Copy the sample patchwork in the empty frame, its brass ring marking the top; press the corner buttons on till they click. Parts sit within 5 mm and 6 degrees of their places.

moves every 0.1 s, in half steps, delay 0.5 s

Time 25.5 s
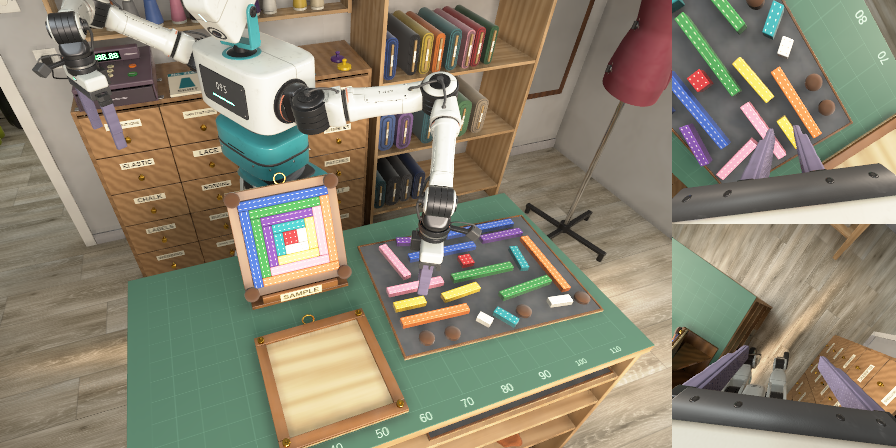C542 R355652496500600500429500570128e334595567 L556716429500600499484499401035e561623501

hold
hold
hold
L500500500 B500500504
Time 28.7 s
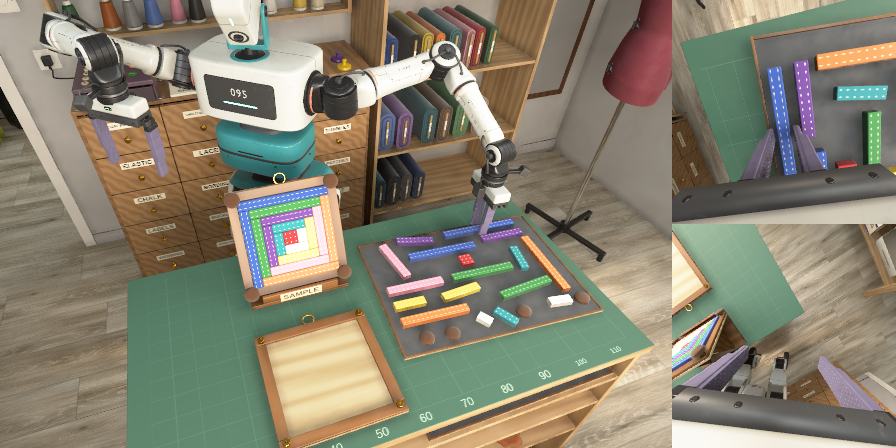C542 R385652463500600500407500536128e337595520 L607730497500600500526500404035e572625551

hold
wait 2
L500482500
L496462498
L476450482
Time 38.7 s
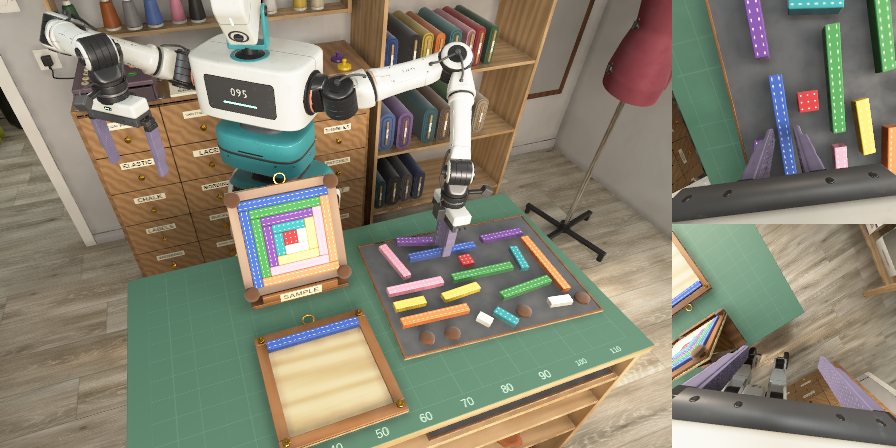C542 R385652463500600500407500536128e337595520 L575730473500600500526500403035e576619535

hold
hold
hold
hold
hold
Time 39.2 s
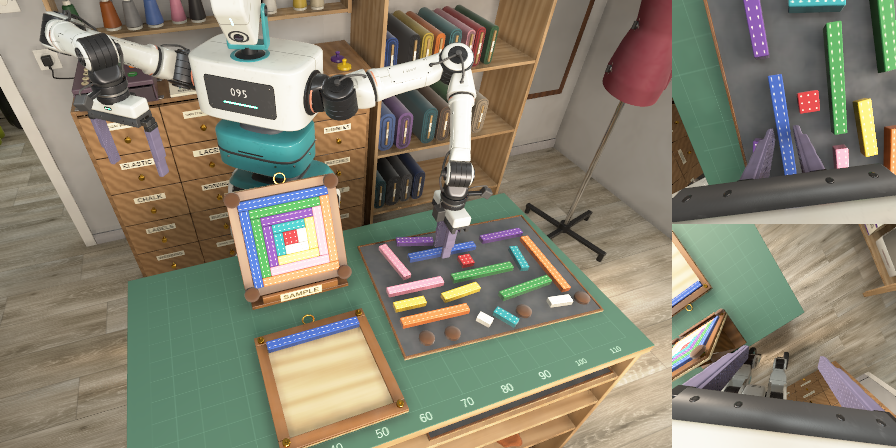C542 R385652463500600500407500536128e337595520 L575730473500600500526500403035e576620534

L500482500
L498462497
L482450476500508500500
L461450453500518500500e505506476
L447462431502526499500e512516449
L438476420500532500500e514522428
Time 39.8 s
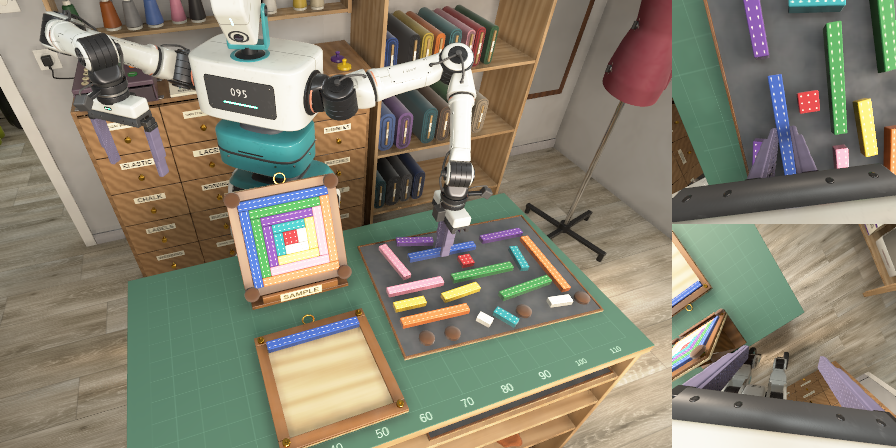C542 R385652463500600500407500536128e337595520 L575730473500600500526500403023e576620534

L435490415501534502500e513528414
L434498413500534500500e508532410
L434500413498532501500e501536409
L434500413498532501500
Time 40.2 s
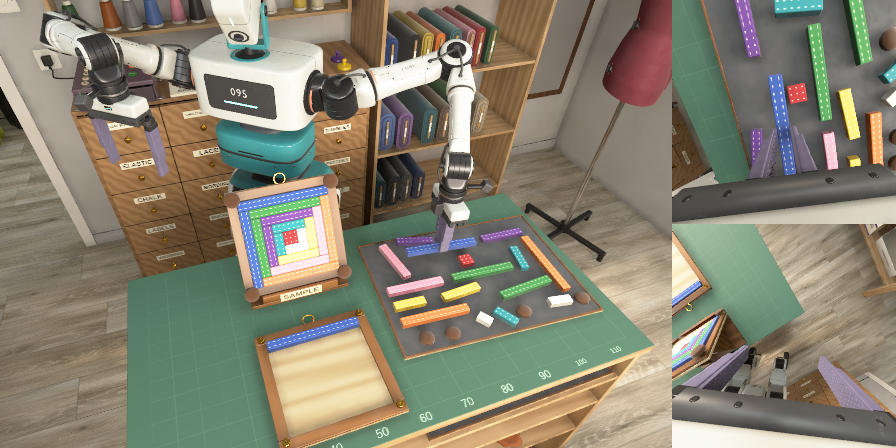C542 R385652463500600500407500536128e337595520 L571721467500600499519499402023e576618534

L434500413498534501500
L434502413499534498500
L434500413499534498500
L433498412498534501500
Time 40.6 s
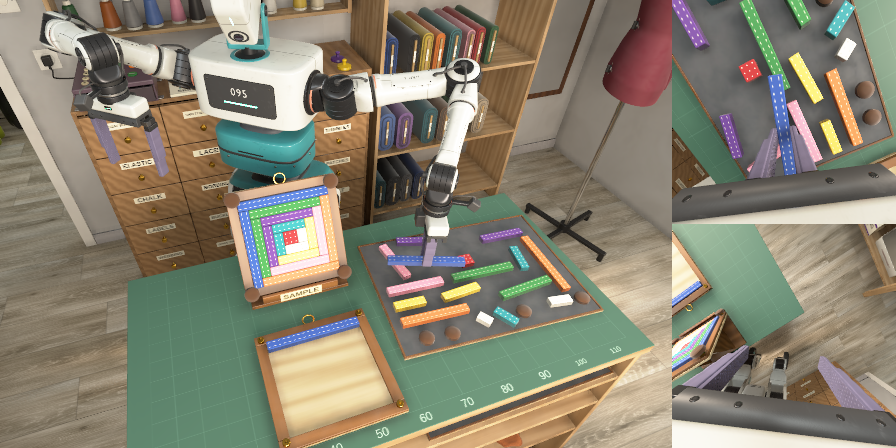C542 R385652463500600500407500536128e337595520 L557718449500600500494500400023e579624516

L434500413498534501500
L434500413497532499500
L434500413497532499500e441522416
L434500413497534499500
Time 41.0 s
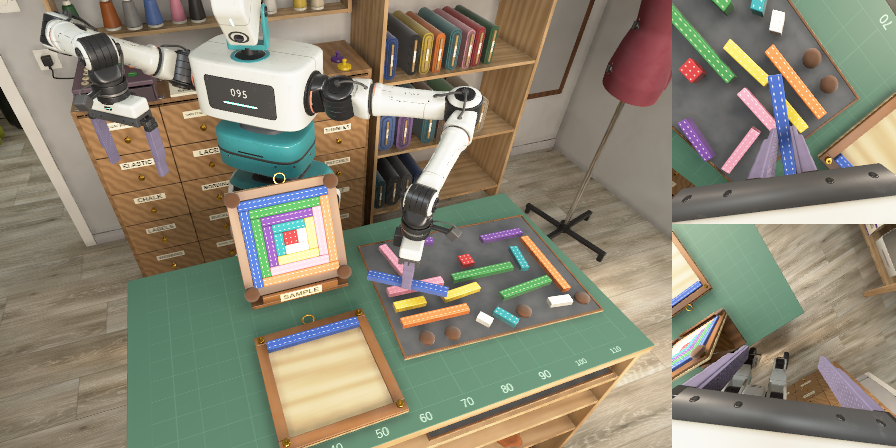C542 R385651463500600500407500536128e337596520 L543718430500600501469501405023e576633495

L436498412497534499500
L434500413497534499500
L434500413498532501500
L436502412497532499500
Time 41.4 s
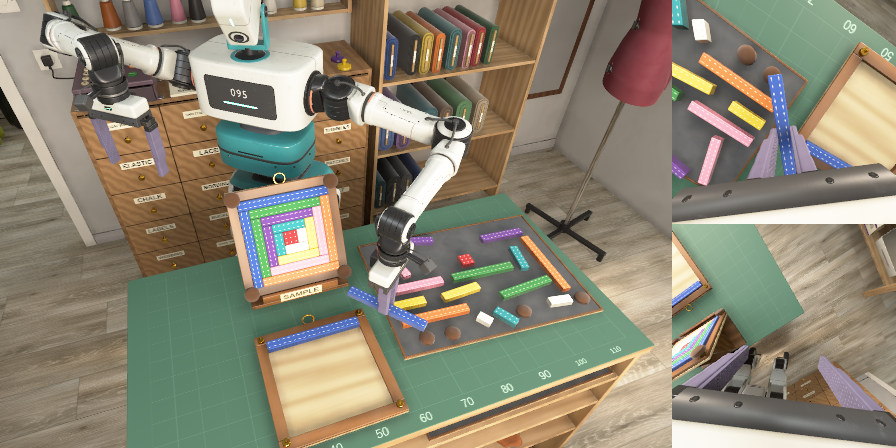C542 R385652463500600500407500536128e337596520 L528718411500600501446500416023e566641475

L443506420497530499500
L451510434497526499500
L468516456497516499500
L484520472497508499500
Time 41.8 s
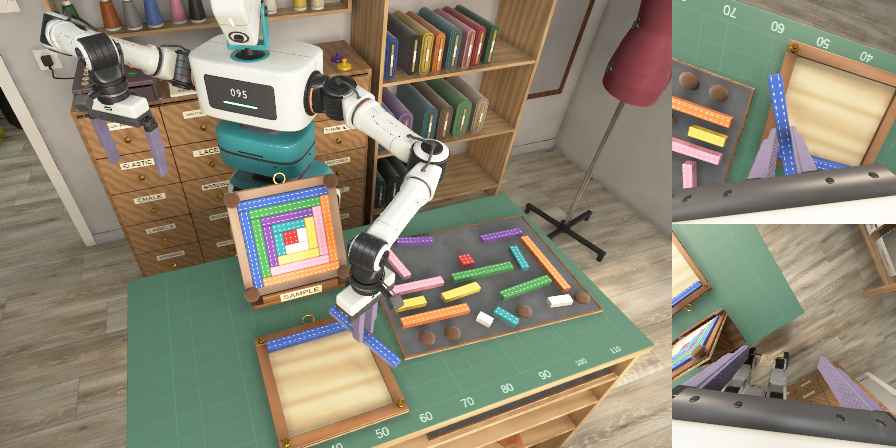C542 R385652463500600500407500536128e337595520 L516718394500600500429500430023e549645458

L497514486497504499500
hold
hold
hold
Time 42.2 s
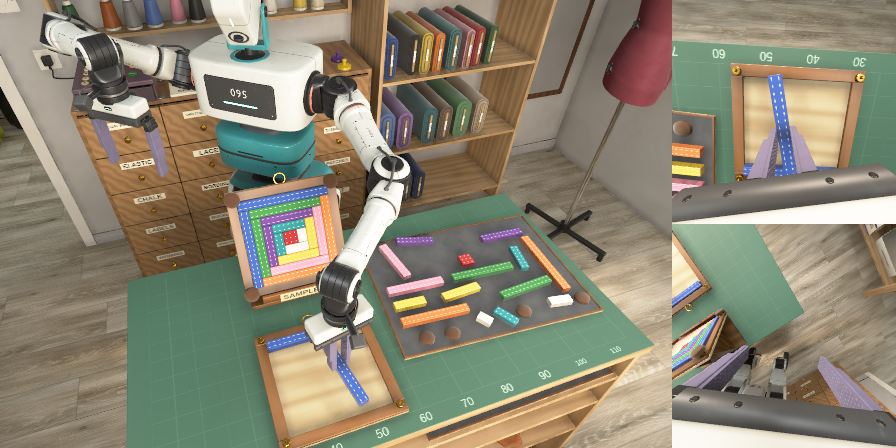C542 R385652463500600500407500536128e337595520 L502719377499600501414500449023e526646445

B500500495
B500500481
R498500501 L498500501 B500500464
L494500501 B500500455
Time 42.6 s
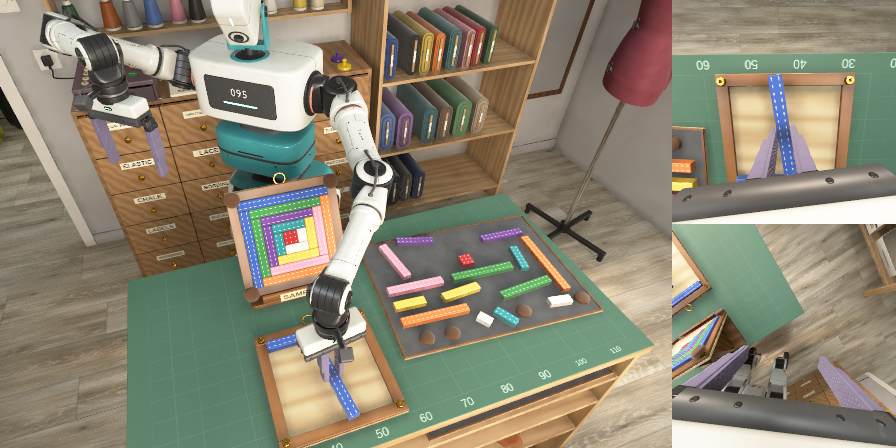C542 R385652463500600500407500536128e337596520 L498722372500600500411500455023e519647444

B500500459
B500500474
L503500498
R503500498 L506500499
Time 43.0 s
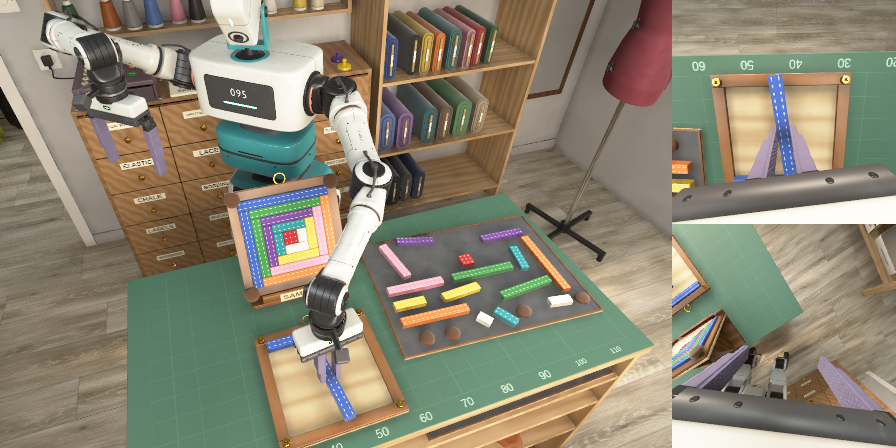C542 R383652464500600500407500538128e337596522 L495722371500600500410499456023e517647442

hold
hold
hold
hold
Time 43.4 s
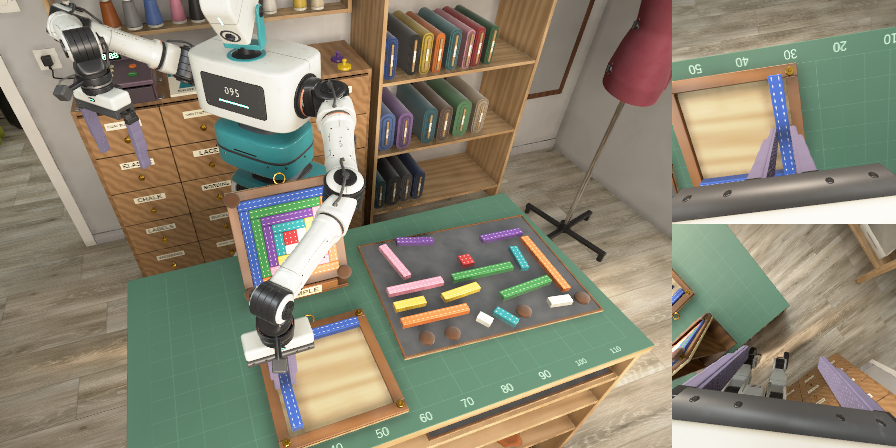C542 R374652472500600500412500548128e334596536 L473722367500600500406500467023e504647435

hold
L497512499
L496522500
L496524500
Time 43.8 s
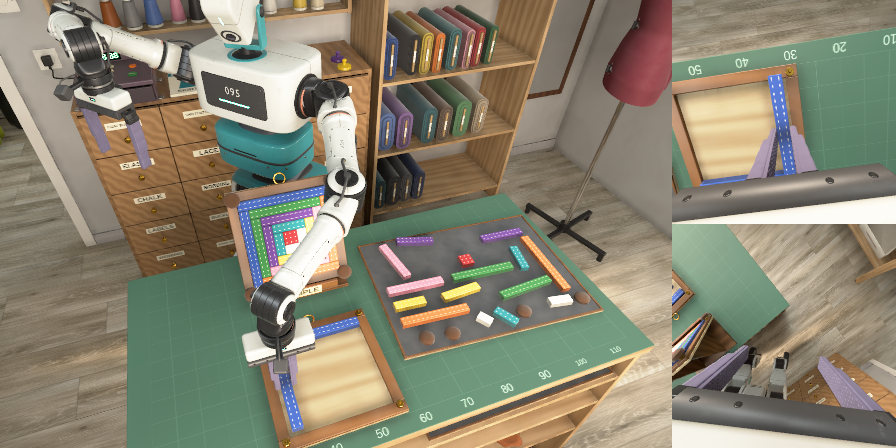C542 R374652472500600500412500548128e334596535 L474722367500600500406500467023e505647435

L498520501
L497512502
L493504504
hold
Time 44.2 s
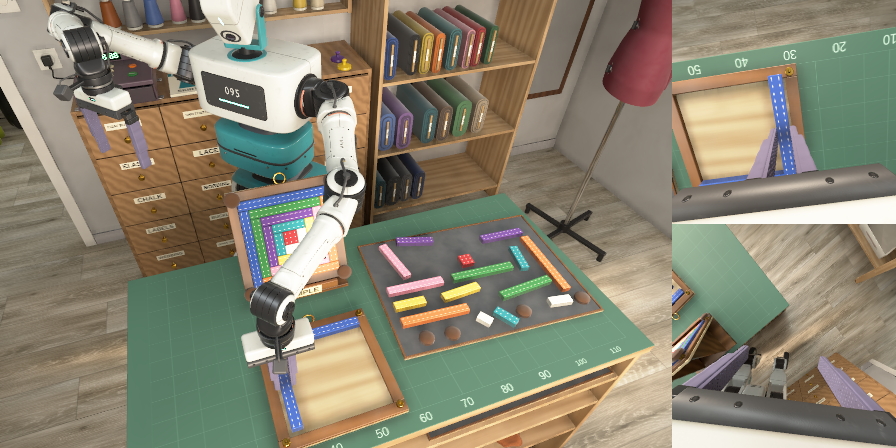C542 R374652473500600500412500548128e334596536 L473723367500600500406500467023e504648435

L498500501
L498506501
L498512501
L500514500
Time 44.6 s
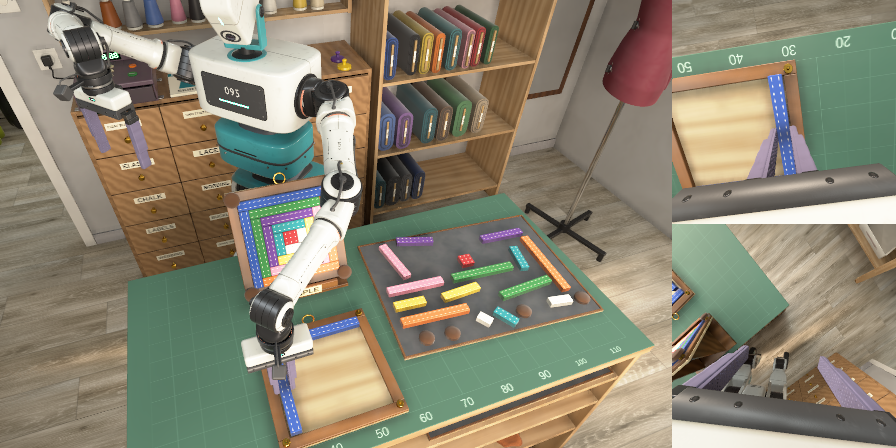C542 R374652472500600500412500548128e334596536 L472727367500600500406500467023e503650436

L499514498
L499508498500500500500
hold
hold
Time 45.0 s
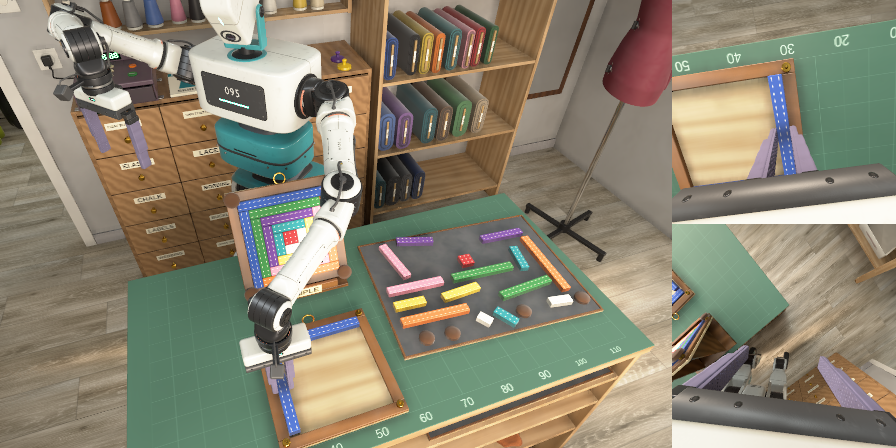C542 R374652472500600500412500548128e334596536 L472727367500600499406500467023e502650436

L499500498500500500510
L499500498500500500509
hold
hold
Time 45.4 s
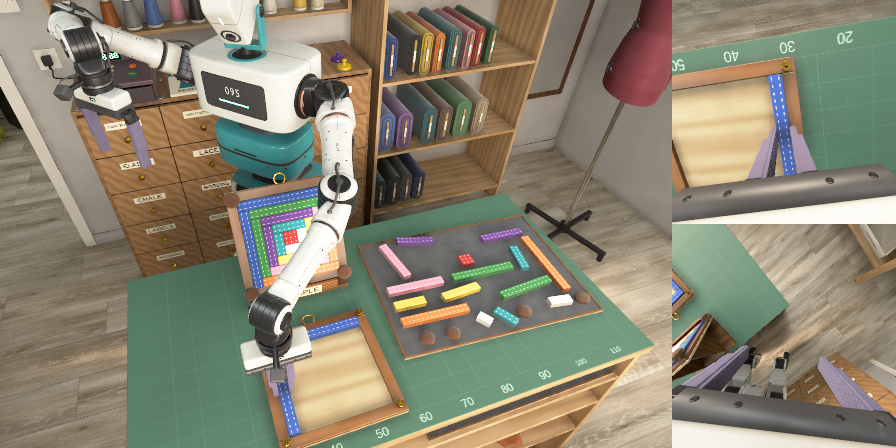C542 R374652473500600500412500548128e334596536 L472730367500600500406500467023e501651436

hold
hold
hold
hold
L504482502500500500503
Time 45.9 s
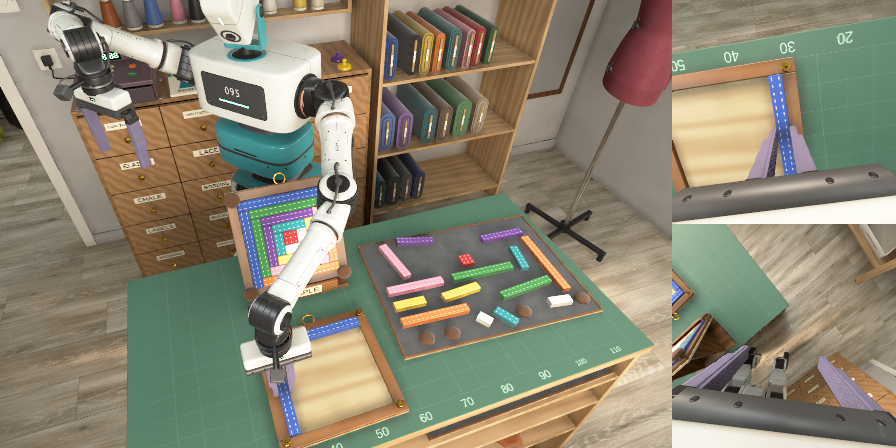C542 R374652473500600500412500548128e334596536 L472730367500600500406500467023e501651436

L511462507500498500500
L533450521500490500500
L555450535501482502500
L572458549501476502500
L580470555503472501500
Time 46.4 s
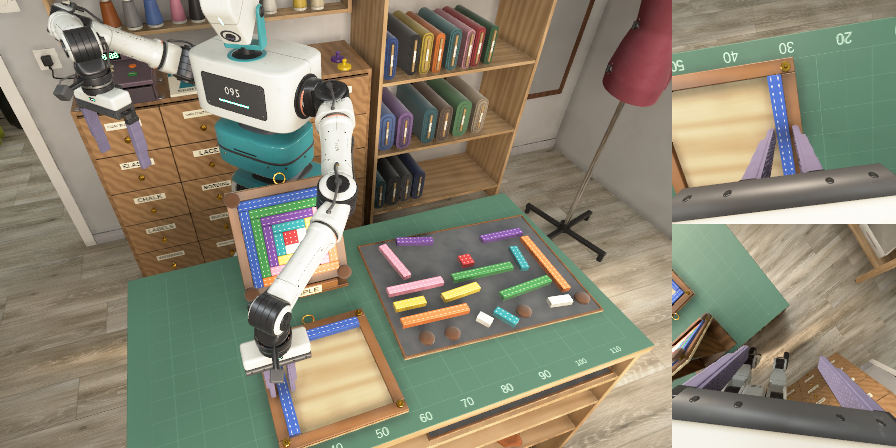C542 R374652472500600500412500548128e334596536 L472730367500600500406500467032e500651436

L587484559503470501500
L588492558503470501500
L589496559502470499500
L587498559502470499500
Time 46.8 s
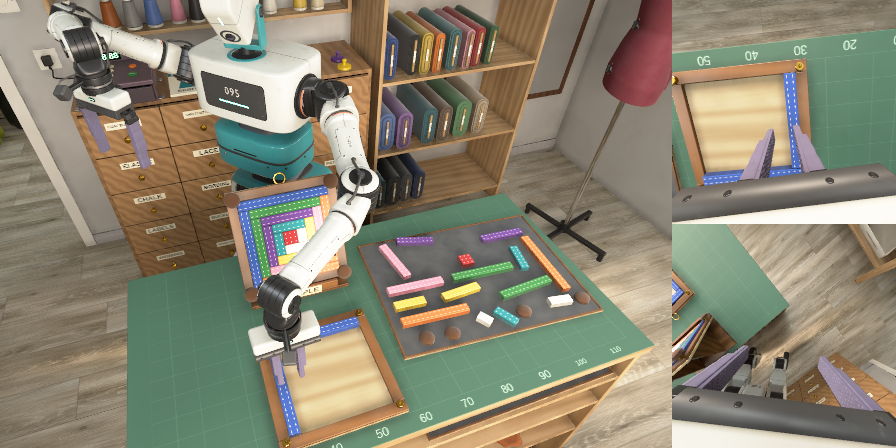C542 R374652472500600500412500548128e334596536 L478720371500600499408500461035e515647437

L587502559503472501500
L587502559503472501500
L588500558503470501500
L587500559503470501500
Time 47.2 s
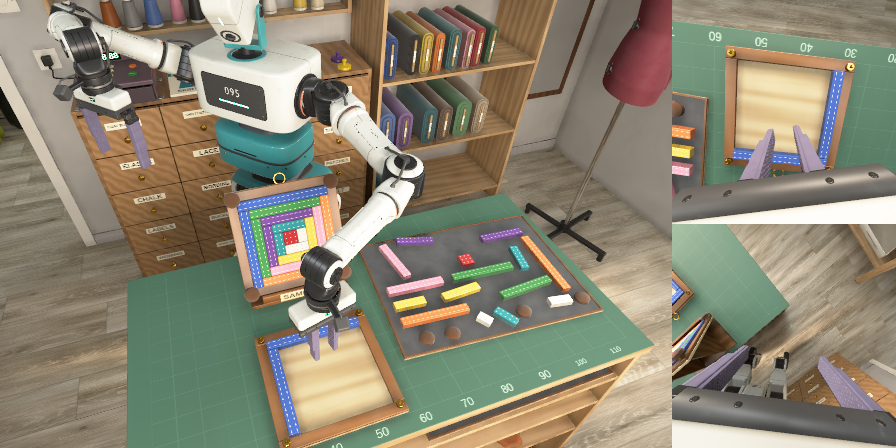C542 R374652472500600500412500548128e334596536 L496716384500600499419499442035e538644446

L587500559500472500500
L587500559500472500500
L587500559502470499500
L586500557502470499500e530470573
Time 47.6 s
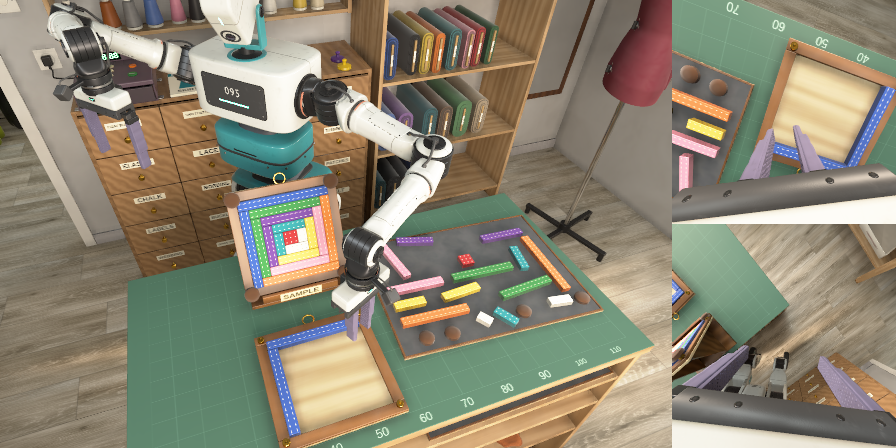C542 R374652472500600500412500548128e334596536 L516716396500600500433500425035e555640460

L587500559502472499500e525476571
L587500559501472502500
L587500559501472502500
L588500558502472499500
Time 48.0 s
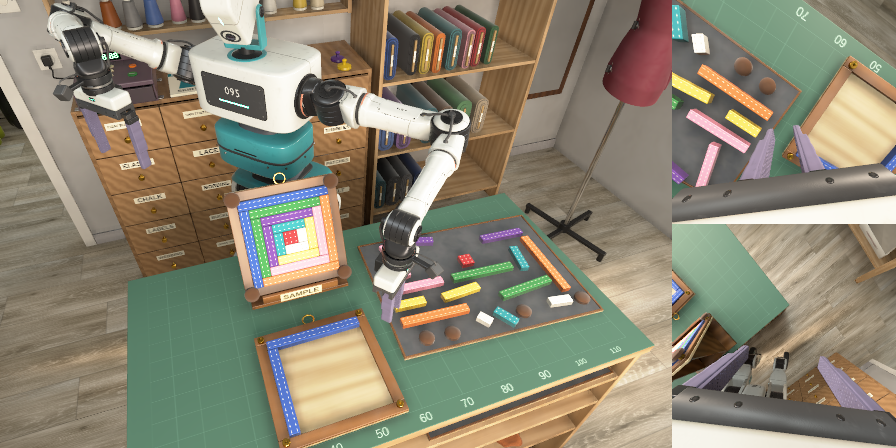C542 R374652472500600500412500548128e334596536 L535715409500600499452499412035e566633477

L587500556502470499500e507482561
L586500557500470500500e505488557
L587500559500472500500e502488552
L587502559500472500500e500488544
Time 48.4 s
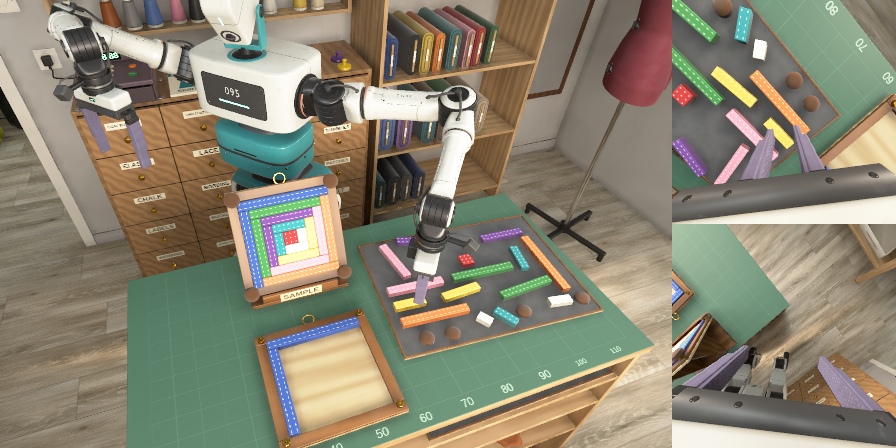C542 R374652472500600500412500548128e334596536 L554715422500600500472500404035e572627492

L586508557500470500500e500496539
L582516554502472499500e500504532
L571526547501476497500
L559534538501482497500
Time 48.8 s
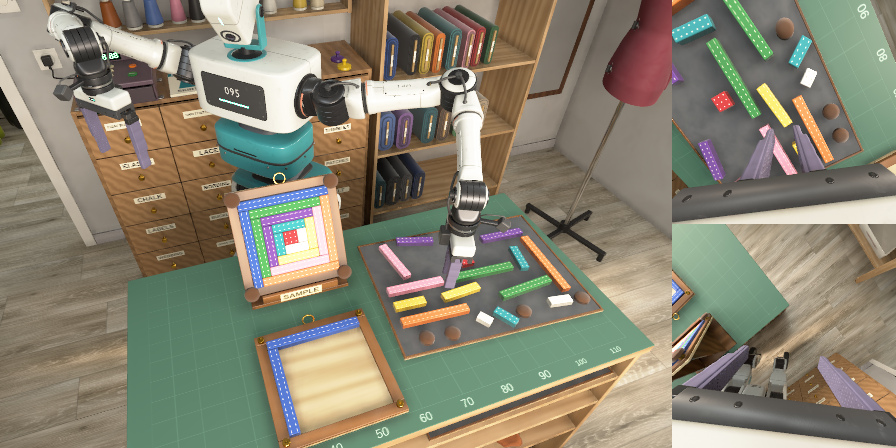C542 R374652472500600500412500548128e334596536 L573715435499600500494500400035e573623506

L537534525500488500500
L517530509500494500500
L505518501
hold
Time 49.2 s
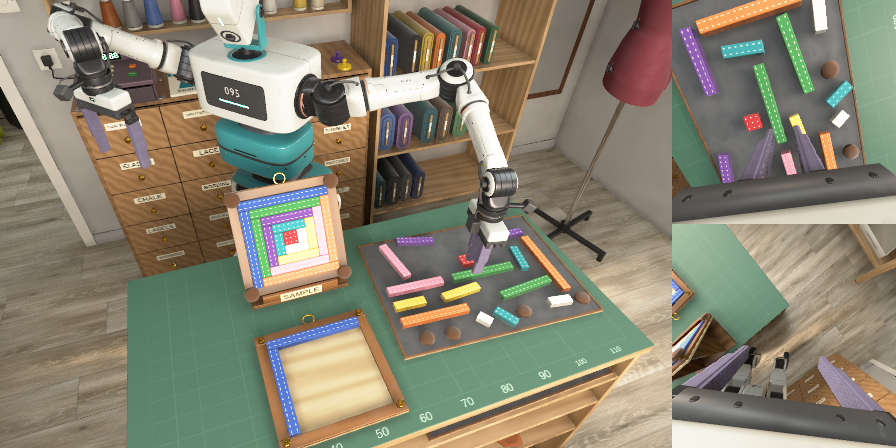C542 R374652473500600500412500548128e334596536 L589717446499600500514500401035e573622515

hold
L498512501
L497524502499500498500
L496522500
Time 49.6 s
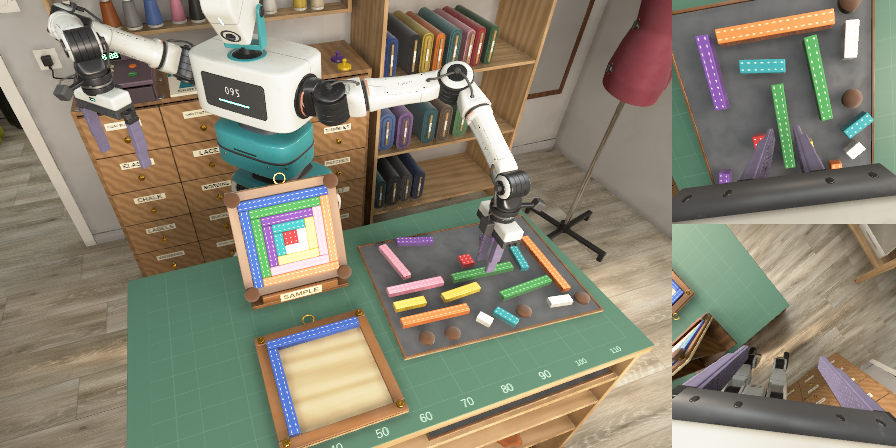C542 R374652473500600500412500548128e334596536 L600724453499600500526500403035e574624515

L498514501
hold
L500502500
L499500498500500500465
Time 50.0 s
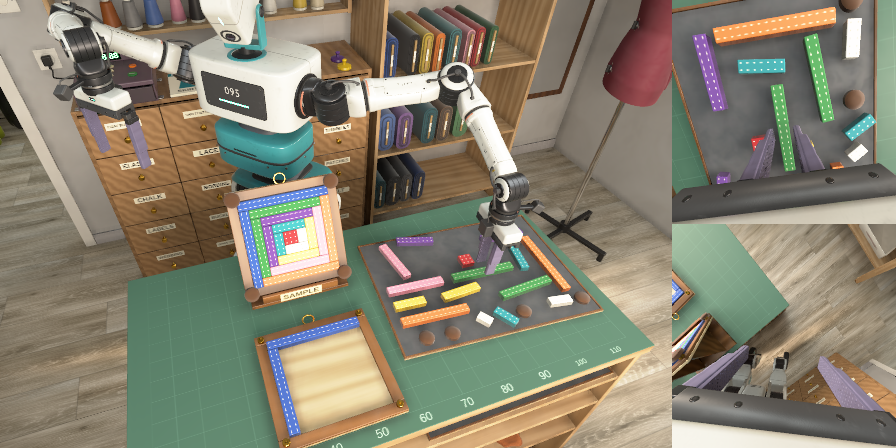C542 R374652473500600500412500548128e334596536 L600726454500600500526500403035e574625515

hold
L500500500
hold
hold
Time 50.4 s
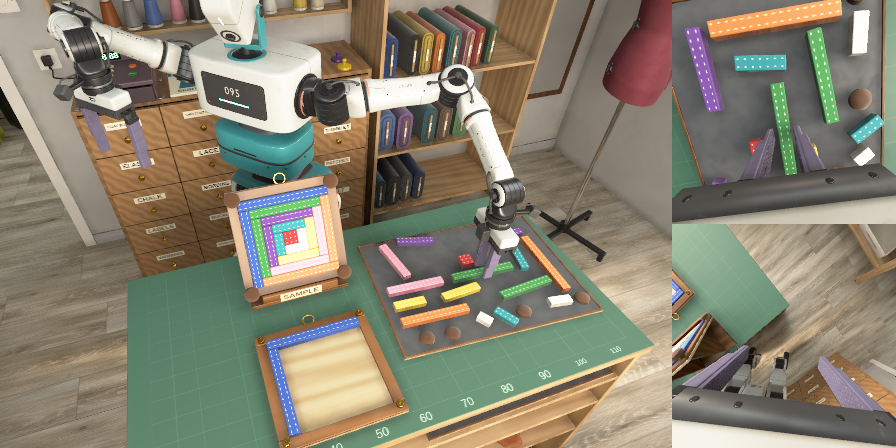C542 R374652472500600500412500548128e334596536 L600730454500600500526500403035e574625514

hold
L500482500
L495462499501500502500
L472452488
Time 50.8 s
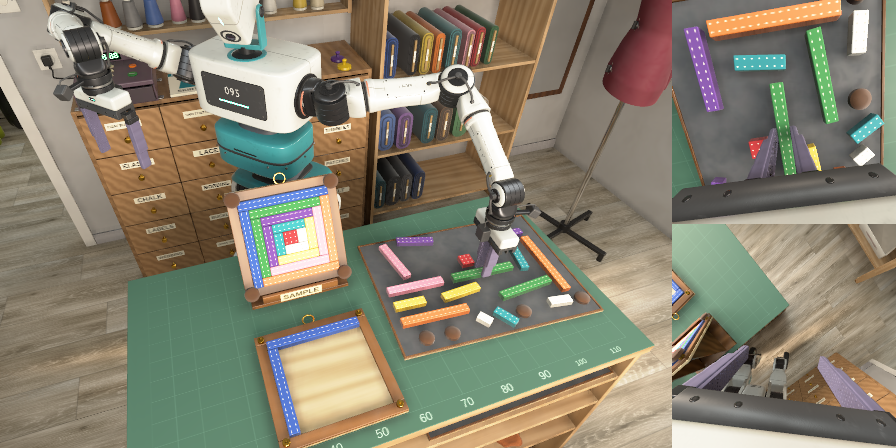C542 R374652472500600500412500548128e334596536 L600730453500600500526500403023e574625514

L447452473500498500500e498484504
L426464459
L413480453
L406492452501498502500
L405498451
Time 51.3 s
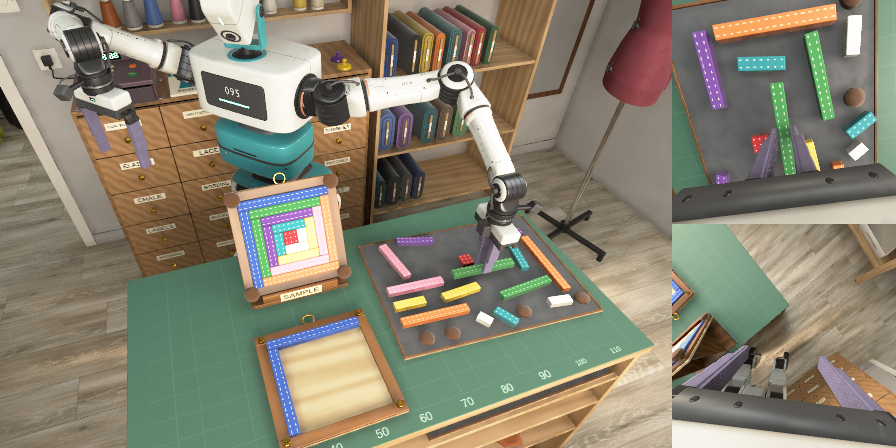C542 R374652472500600500412500548128e334596536 L599724453500600500526500404023e574624515

L405500451e500512456
L405500451500498500500e499518450
L405500451e497520446
L405502451499498503500
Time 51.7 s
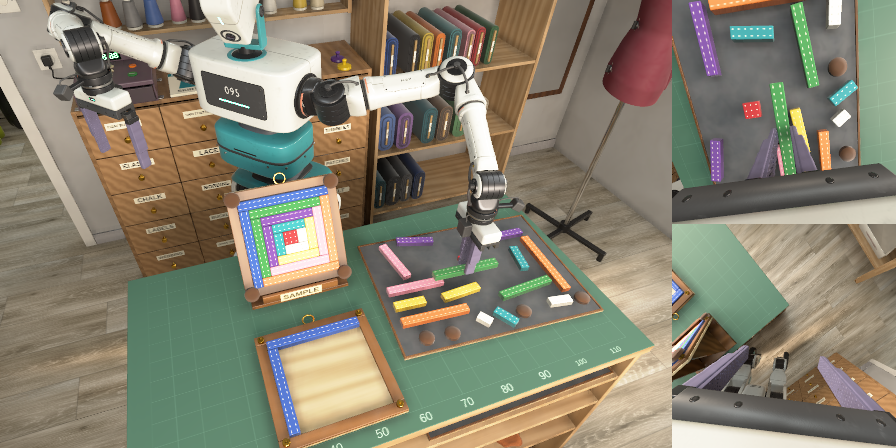C542 R374652473500600500412500548128e334595536 L582718444501600500527500404023e573620513

L407500450
L405500451
L405500451500498500500
L405500451
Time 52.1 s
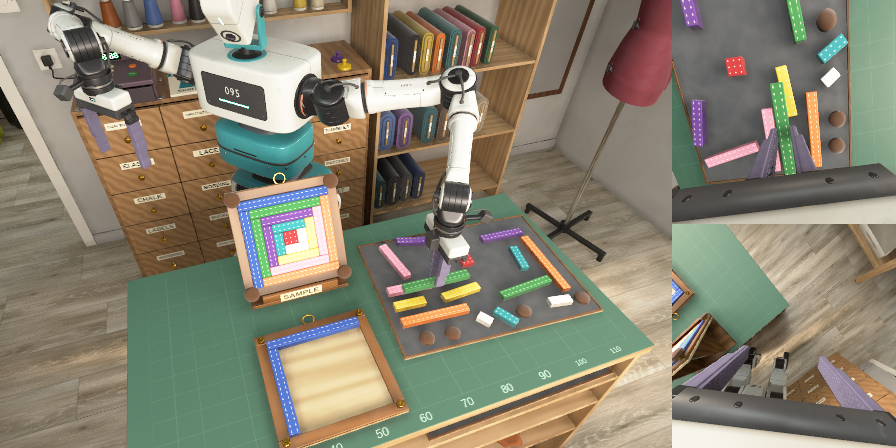C542 R374652473500600500412500548128e334596536 L561717433500600500529500404023e573622503

L407500450
L405500451497498499500
L405500451
L405500451498498501500
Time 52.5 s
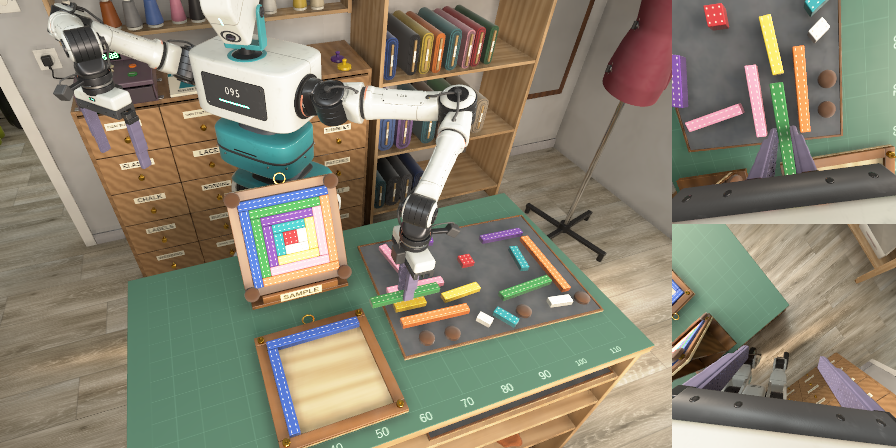C542 R374652472500600500412500548128e334596536 L540718422499600500530501404023e571627489

L407500450
L408500451e434528429
L417506455e435522438
L431512464498498501500e442520450
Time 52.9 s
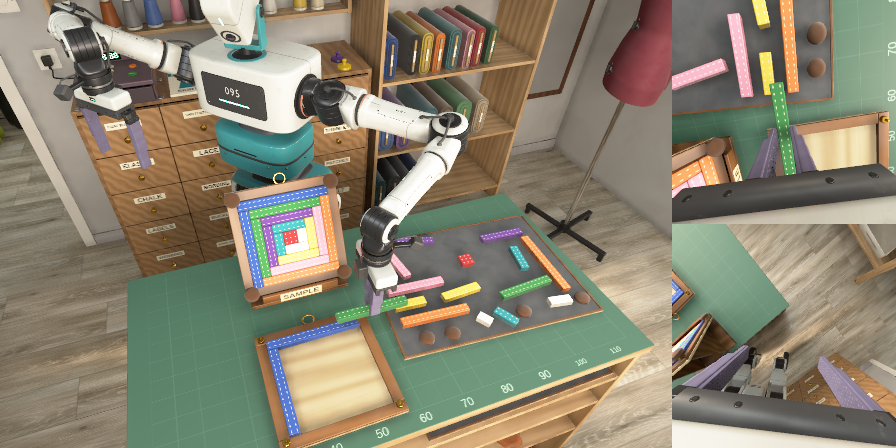C542 R374652472500600500412500548128e334596536 L519718412500600500531500405023e564635473

L452520477e463514471
L474520487
L490512494
L499504498500500500500
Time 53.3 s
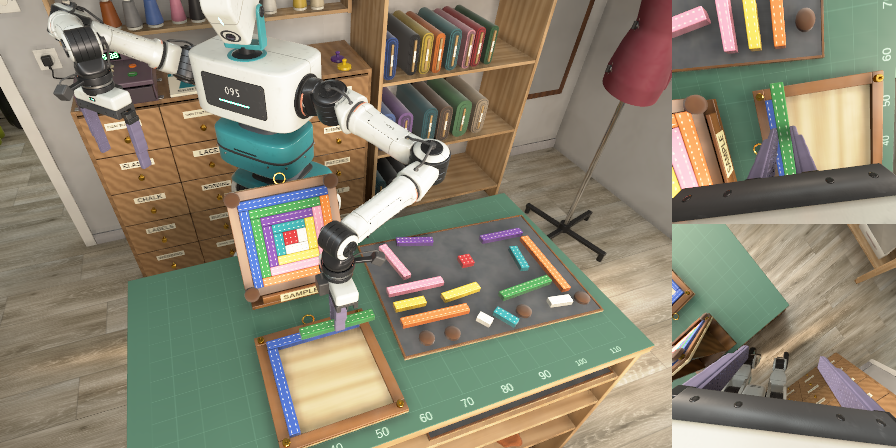C542 R374652472500600500412500548128e334595536 L499718401500600500532501405023e552643457

L500500500
hold
L498502501
L498508501
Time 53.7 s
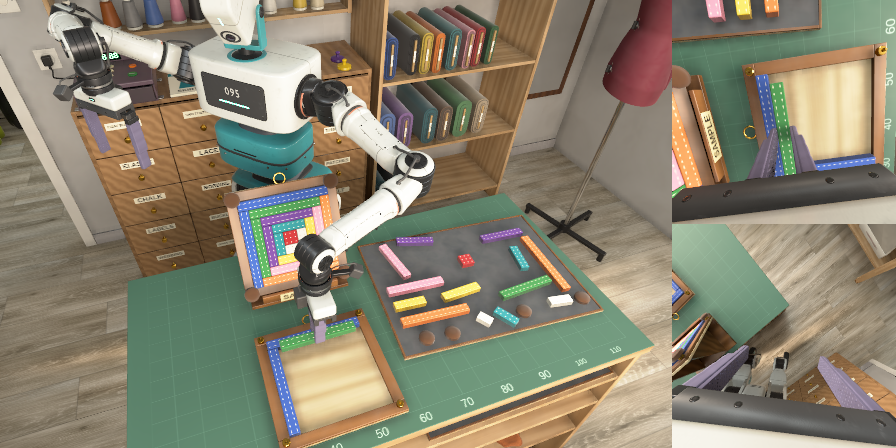C542 R374652472500600500412500548128e334596536 L490722396499600500533500406023e543646450

L498516501501500497500
L498522501
L498524501
L498518501
L497512502
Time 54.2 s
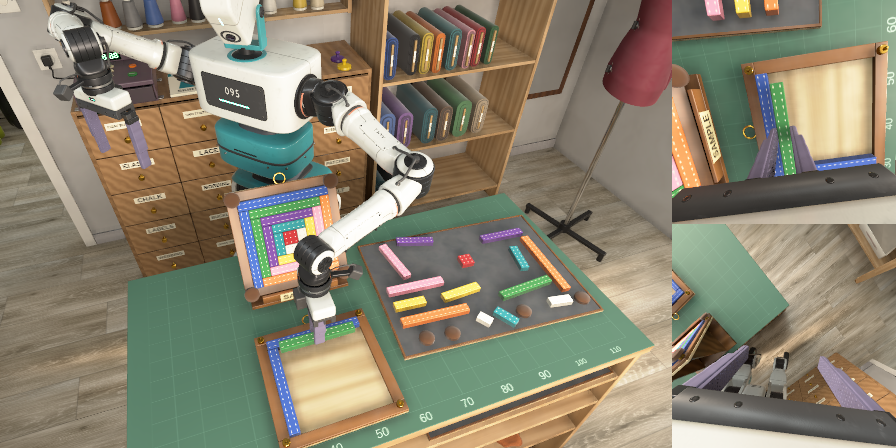C542 R374652472500600500412500548128e334596536 L489722396499600500533500406023e542647449

L495506503
L497504502500500500510
L498500501500500500509
L498500501
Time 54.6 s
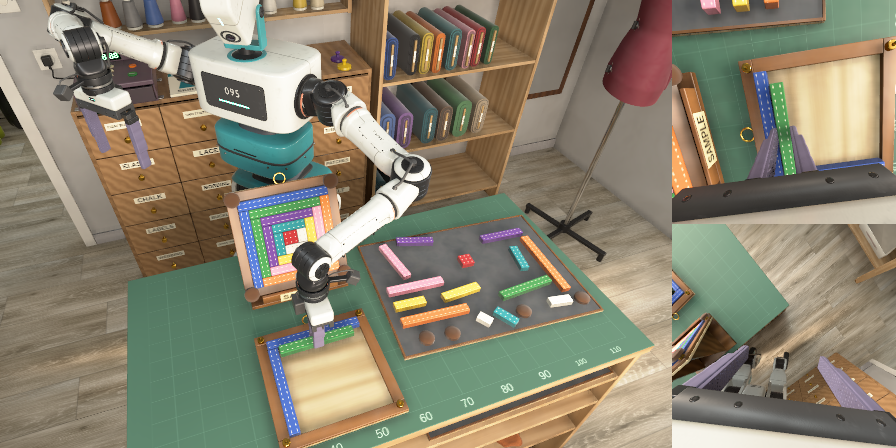C542 R374652472500600500412500548128e334596536 L489727396501600500533500406023e541648449

hold
hold
hold
hold
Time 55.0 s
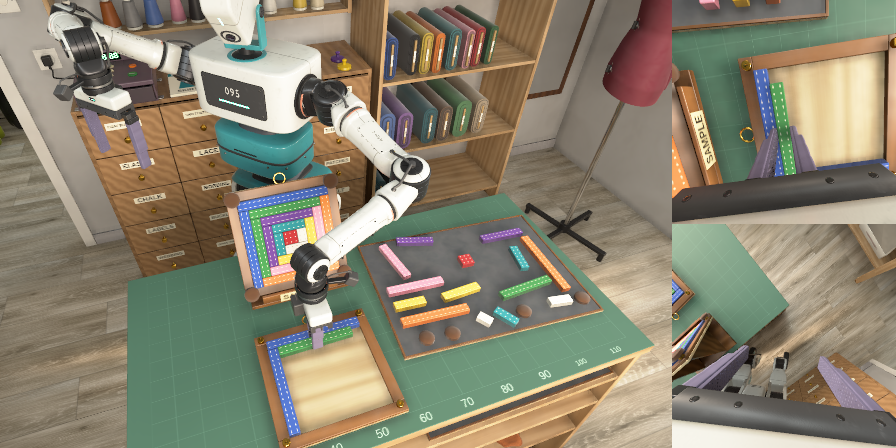C542 R374652472500600500412500548128e334596536 L488728397501600500533500406023e541649449

hold
L504480502499500503503
L512462505
L538452510
L564454519
L584464526
L595476529
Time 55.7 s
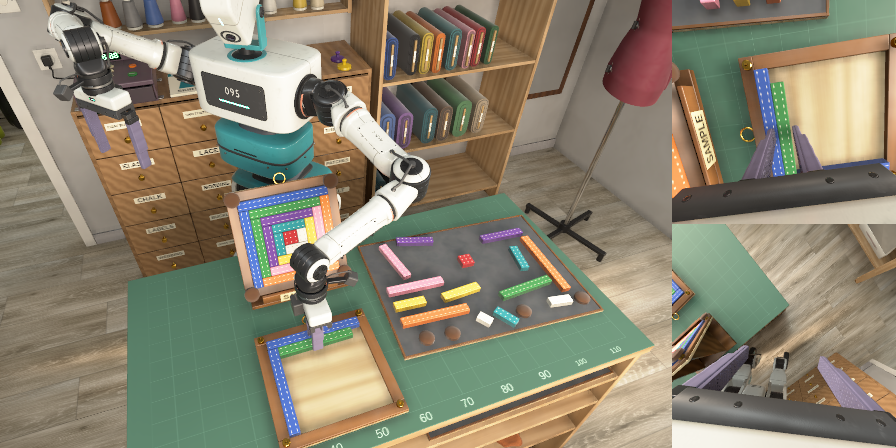C542 R374652472500600500412500548128e334596536 L488728397501600500533500406032e541649449

L599488531502498499500
L599496531
L599500531
L601500532
